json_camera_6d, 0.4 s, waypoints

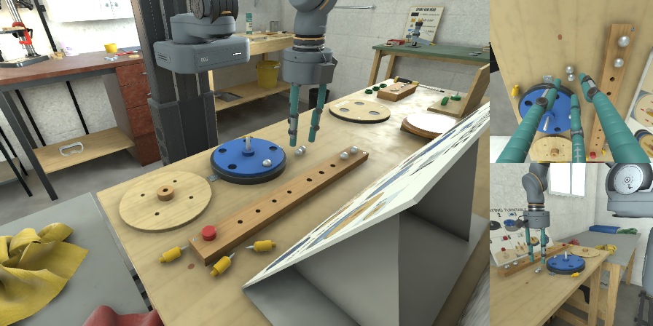R 134 -67 641, 2 84 54, 99 5 -12, 45. Base. Camera 1213, -3 -84 -54
{"arm": {"position": [0.134, -0.067, 0.641], "rotation": [0.125, -0.535, 0.835, 0.992, 0.050, -0.117], "gripper": 0.045}, "base": [0.000, 0.000, 0.000]}

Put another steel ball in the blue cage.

{"arm": {"position": [0.132, -0.041, 0.651], "rotation": [0.123, -0.536, 0.835, 0.992, 0.047, -0.116], "gripper": 0.036}, "base": [0.000, 0.000, 0.000]}
